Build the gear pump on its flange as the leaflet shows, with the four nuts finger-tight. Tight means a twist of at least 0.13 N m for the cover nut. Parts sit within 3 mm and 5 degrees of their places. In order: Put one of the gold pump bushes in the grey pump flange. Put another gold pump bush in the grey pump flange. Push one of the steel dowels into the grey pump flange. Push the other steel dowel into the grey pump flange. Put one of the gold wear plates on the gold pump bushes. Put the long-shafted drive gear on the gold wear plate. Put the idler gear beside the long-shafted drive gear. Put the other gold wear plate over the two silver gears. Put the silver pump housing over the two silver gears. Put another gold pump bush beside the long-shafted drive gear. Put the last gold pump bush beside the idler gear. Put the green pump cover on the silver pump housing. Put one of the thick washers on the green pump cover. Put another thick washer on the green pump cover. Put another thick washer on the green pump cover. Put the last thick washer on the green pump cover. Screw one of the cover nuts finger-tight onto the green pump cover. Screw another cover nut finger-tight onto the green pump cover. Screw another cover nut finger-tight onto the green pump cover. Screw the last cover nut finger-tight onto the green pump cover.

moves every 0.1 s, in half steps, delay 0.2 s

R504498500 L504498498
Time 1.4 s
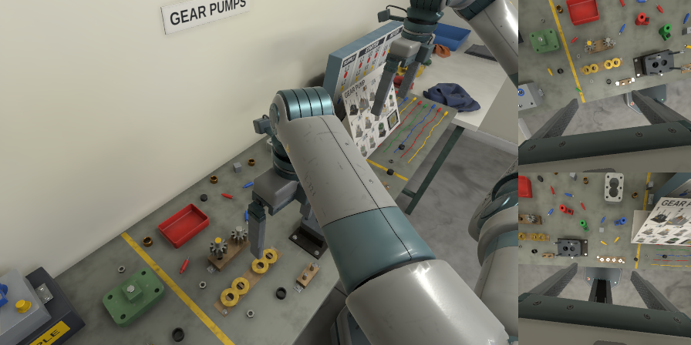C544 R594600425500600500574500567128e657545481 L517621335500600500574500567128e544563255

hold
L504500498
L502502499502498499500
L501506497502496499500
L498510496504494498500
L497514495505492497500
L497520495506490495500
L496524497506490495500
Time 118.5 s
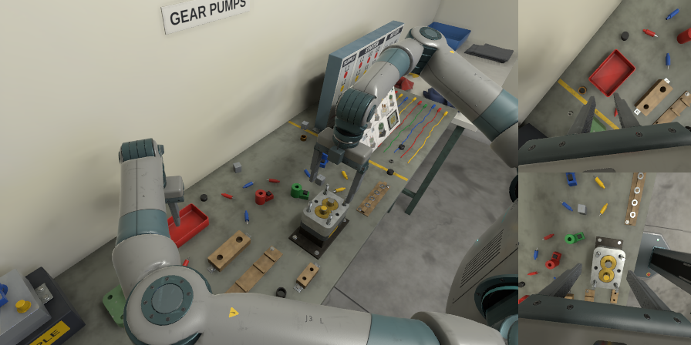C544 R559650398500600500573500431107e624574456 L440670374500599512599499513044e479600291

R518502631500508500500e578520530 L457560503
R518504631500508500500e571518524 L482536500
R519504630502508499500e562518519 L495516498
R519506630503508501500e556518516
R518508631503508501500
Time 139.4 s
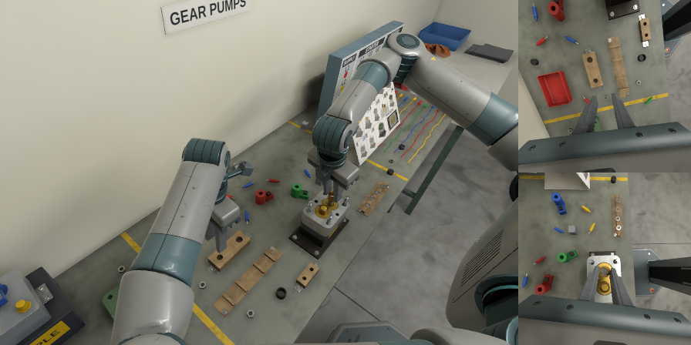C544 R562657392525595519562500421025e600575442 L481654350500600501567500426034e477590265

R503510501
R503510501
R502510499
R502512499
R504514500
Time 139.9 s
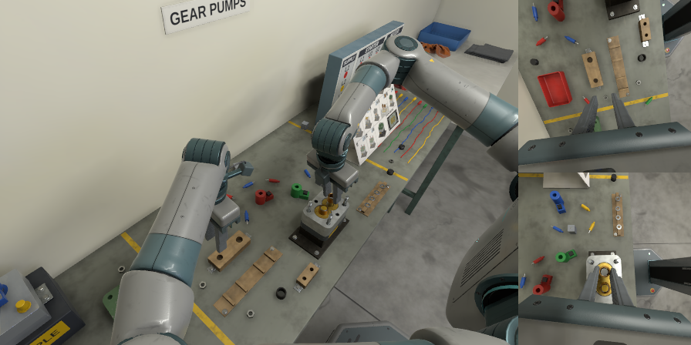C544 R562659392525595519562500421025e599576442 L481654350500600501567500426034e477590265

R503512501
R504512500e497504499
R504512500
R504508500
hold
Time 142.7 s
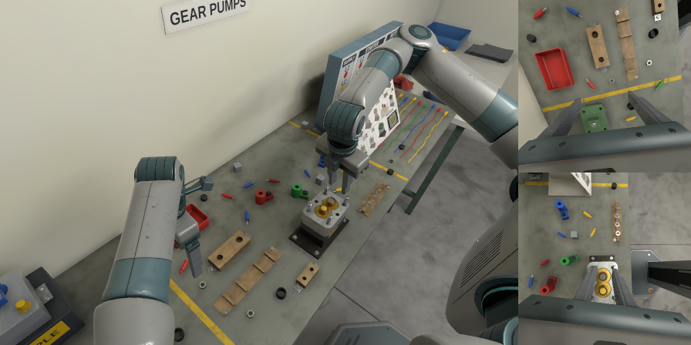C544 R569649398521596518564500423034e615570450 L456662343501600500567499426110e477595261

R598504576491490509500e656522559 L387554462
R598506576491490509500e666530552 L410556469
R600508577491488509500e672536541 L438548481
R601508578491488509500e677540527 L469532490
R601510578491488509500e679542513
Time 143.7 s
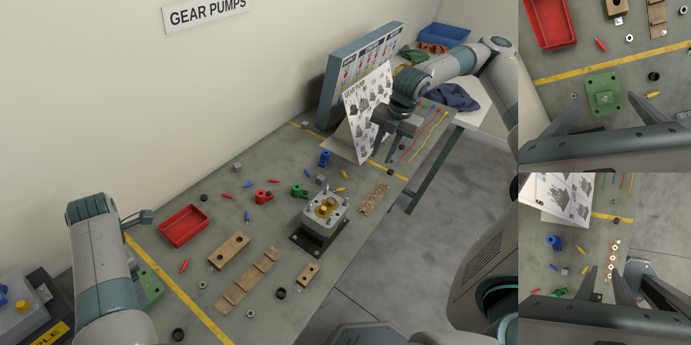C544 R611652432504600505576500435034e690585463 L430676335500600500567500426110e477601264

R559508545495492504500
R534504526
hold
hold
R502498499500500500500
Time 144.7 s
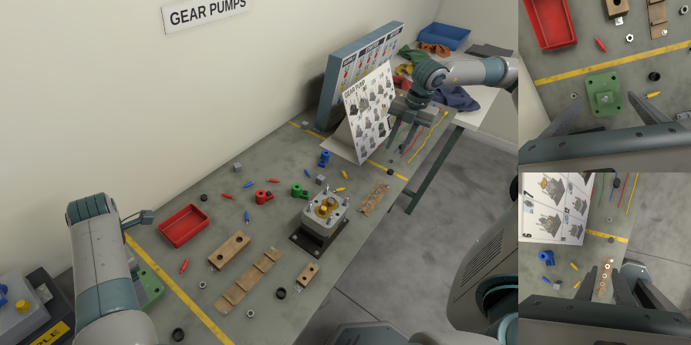C544 R625654443500600500580500440034e709591457 L430676335500600500567500426110e477601264

R498498496
R498498496
hold
hold
R501498497
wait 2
L501510497
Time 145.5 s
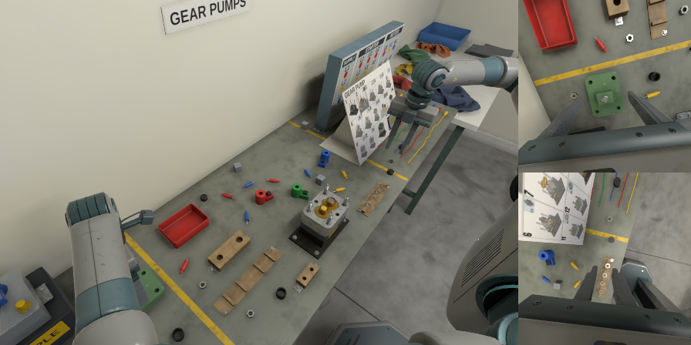C544 R625654443500600500580500440034e709591457 L430676335500600500567500426110e477601264

L498524496500498500500
L495540494500494500500
L492548493500492500500
L495552494
L497554495500496500500
L501548497
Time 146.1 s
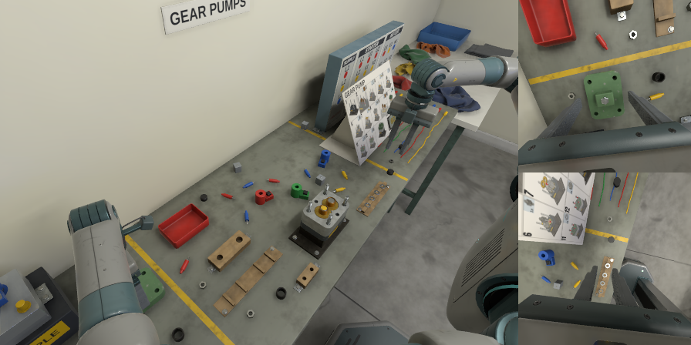C544 R624654443500600500580500440034e709591457 L429683335500600500569500428110e477605265

L501540497
L502524499
L502510499
hold
hold
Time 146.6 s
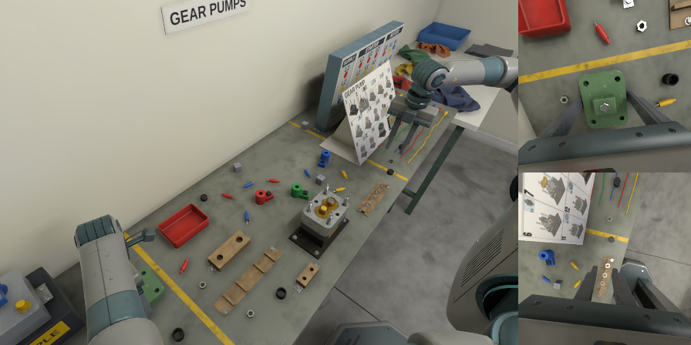C544 R624654443500600500580500440034e709591457 L429693334500600500570500429110e477609266

L502498499500500500460
L502498499500500500460
L502498499500500500460
L502498499500500500490
L502498499501500502490
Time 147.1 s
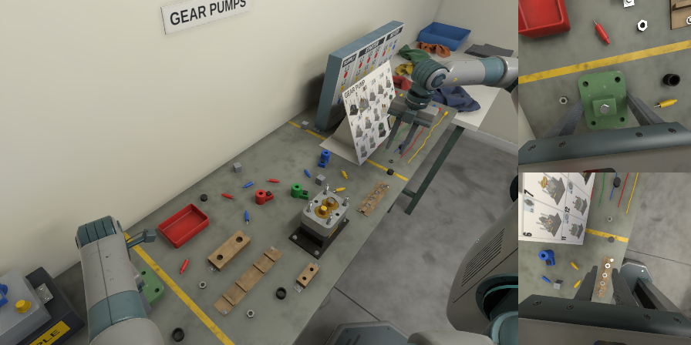C544 R624654443500600500580500440034e709591457 L429693334500600500570500429096e477609266

L502498499500500500490e502494504
hold
hold
hold
hold
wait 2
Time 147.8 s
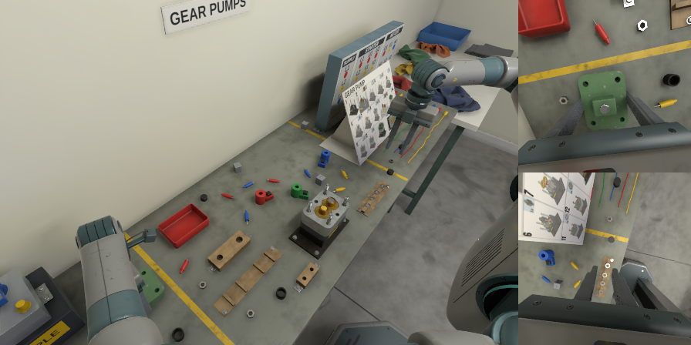C544 R624654443500600500580500440034e709591457 L429693334500600500570500429096e477609266

L501476497
L501452497
L502418499
L510396502
L535384512
L560388525e499450489
L588402536e501454493
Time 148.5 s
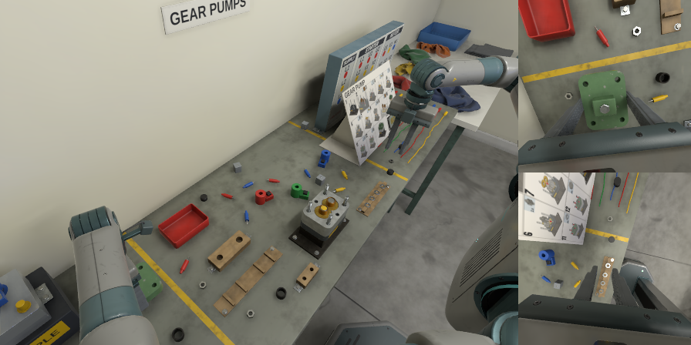C544 R624654443500600500580500440034e709591457 L430678335500600500570499429096e477602264

L605418544500498500500e501464497
L618434548e501474506
L621442551e500476518
L626452551e500478520
L626456551502498499500e499478531
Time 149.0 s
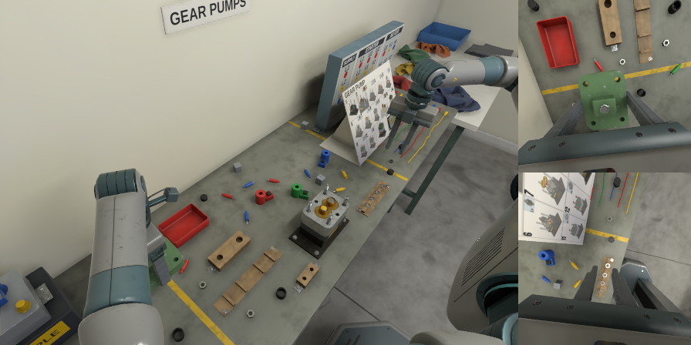C544 R624654443500600500580500440034e709591457 L449663343500600500571500430096e477595262

L629462552e499484540
L629464552e500480547
L630468551e500482557
L630470551499498498500e502482565
L630472551e505482575
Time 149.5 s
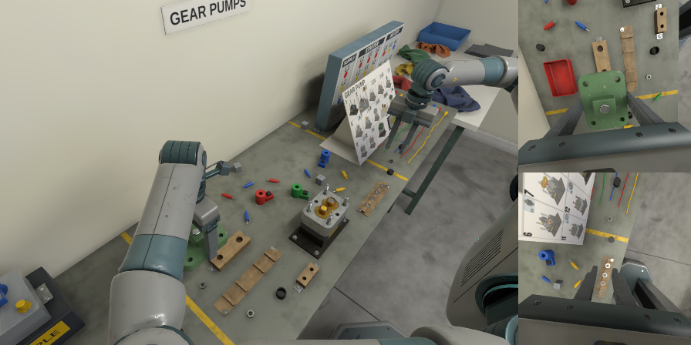C544 R624654443500600500580500440034e709591457 L478655355499600500572501430096e477590270

L629474552e507482581
L631476553e510482588
L630478551e514482591
L630480551502498499500e518482595
L629482552e523484600
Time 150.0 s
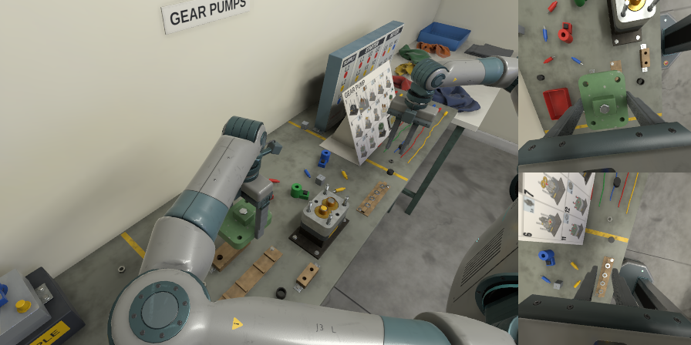C544 R624654443500600500580500440034e709591457 L506651367500600500573500431096e479586286

L629484552e530482605
L628486550e535486607
L628488550e543484610
L628490550500498500500e548486610
L627496549e555490611
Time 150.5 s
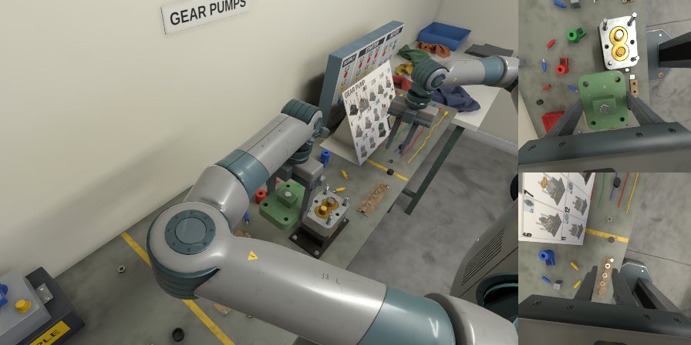C544 R625654443500600500580500440034e709591457 L531649378500600500573500432096e485583309

L621502547e556496604
L597512536e545506581
L567520524e534512557
L533516509e515514528
L512506501e505510511
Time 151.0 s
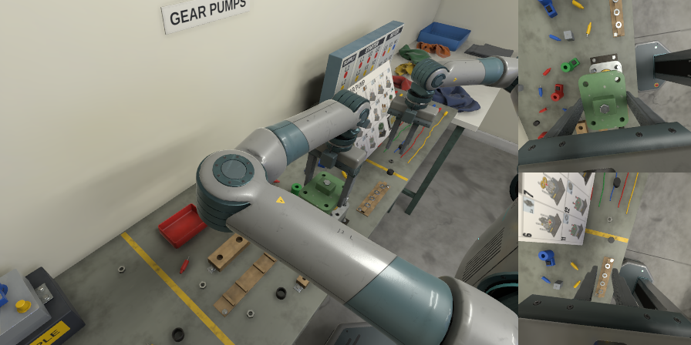C544 R625654444500600500580500440034e708591457 L557651389499600500574500433096e496582329

Le501500502
hold
hold
hold
hold
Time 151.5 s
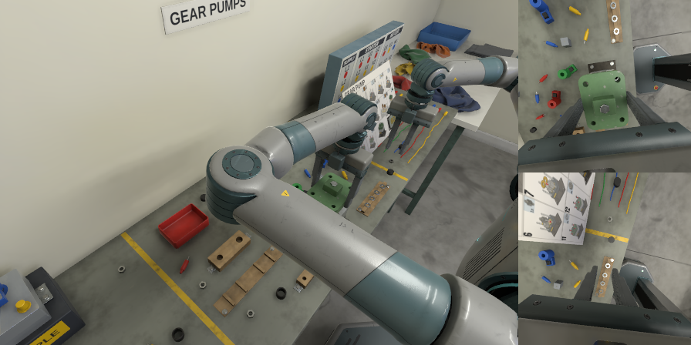C544 R625654443500600500580500440034e708591457 L558653389500600500574500433096e497583331

hold
L499494494
hold
hold
hold
hold
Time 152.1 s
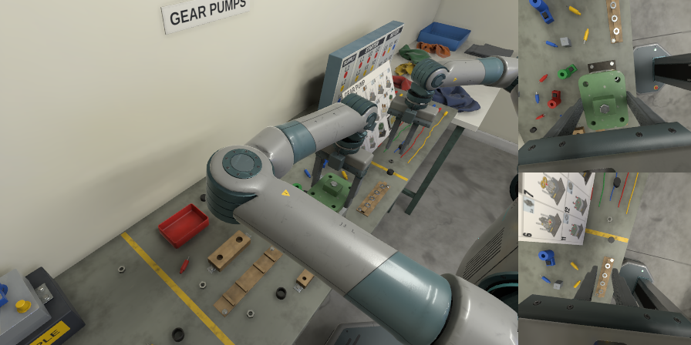C544 R625654443500600500580500440034e708591457 L558653389500600500574500433096e497583331

L498496496
L500498496
L500502496
L501504497
L501506497
L501508497
L500508496
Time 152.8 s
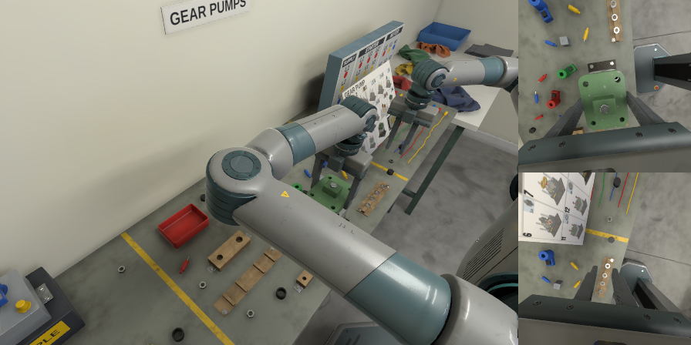C544 R625654443500600500580500440034e708591457 L558655389500600500574500433096e496584331

L500508496
L500508496
L501506497
L501506497
L501506497
